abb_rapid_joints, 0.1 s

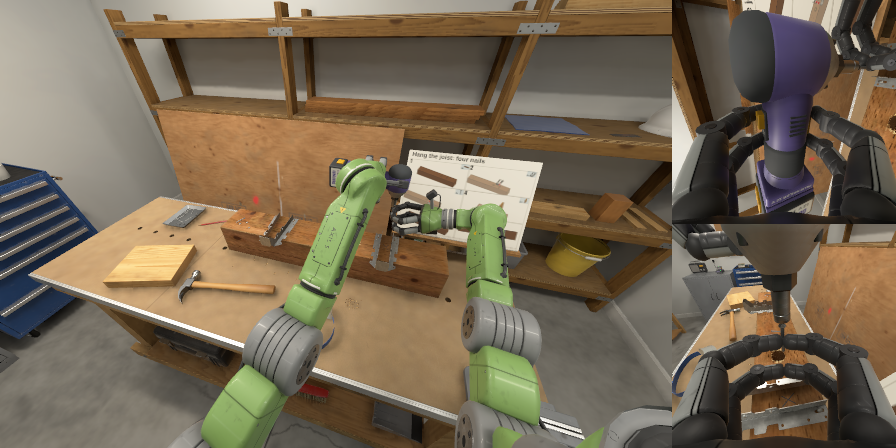R joints 25 26 61 16 110 -110 49, 698 -214 261, 45 85 -27, 88 -47 -2, 0, tips 18 -8 131, 18 7 130, -18 6 131, -18 -7 131. L joints -33 26 67 37 8 -75 32, 722 -152 391, 86 -31 -39, -37 14 -92, 46, tips 18 36 146, 18 -26 146, -18 -26 146, -18 30 146. Torso joints 742. Base. Camera 124 -8 701, 78 -4 -62, -5 -100 0
T_ROB_R: MoveAbsJ [24.5,26.0,60.5,15.8,109.5,-109.8,48.9], vmax, fine, tool0;
T_ROB_R: g_MoveTo 0.0;
T_ROB_R: Set_thumb [18.4,-7.8,130.5];
T_ROB_R: Set_index [18.4,6.7,130.4];
T_ROB_R: Set_middle [-18.4,6.0,131.0];
T_ROB_R: Set_ring [-18.4,-6.8,130.7];
T_ROB_L: MoveAbsJ [-32.7,26.5,67.0,36.6,7.9,-75.4,31.7], vmax, fine, tool0;
T_ROB_L: g_MoveTo 45.6;
T_ROB_L: Set_thumb [18.3,35.5,145.8];
T_ROB_L: Set_index [18.4,-26.0,146.0];
T_ROB_L: Set_middle [-18.4,-26.4,145.6];
T_ROB_L: Set_ring [-18.4,30.0,145.5];
Set_torso [742.4];
Set_base [0.0,0.0,0.0];

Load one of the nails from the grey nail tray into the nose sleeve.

T_ROB_R: MoveAbsJ [24.6,25.8,61.1,15.9,109.7,-110.0,49.3], vmax, fine, tool0;
T_ROB_R: g_MoveTo 0.4;
T_ROB_R: Set_thumb [18.4,-6.7,130.5];
T_ROB_R: Set_index [18.4,3.8,128.5];
T_ROB_R: Set_middle [-18.4,3.8,129.7];
T_ROB_R: Set_ring [-18.4,-3.8,129.0];
T_ROB_L: MoveAbsJ [-32.8,26.3,67.4,36.7,8.1,-75.9,31.8], vmax, fine, tool0;
T_ROB_L: g_MoveTo 30.8;
T_ROB_L: Set_thumb [18.3,7.7,137.6];
T_ROB_L: Set_index [17.4,9.0,130.4];
T_ROB_L: Set_middle [-19.4,8.6,130.6];
T_ROB_L: Set_ring [-19.4,-14.0,122.0];
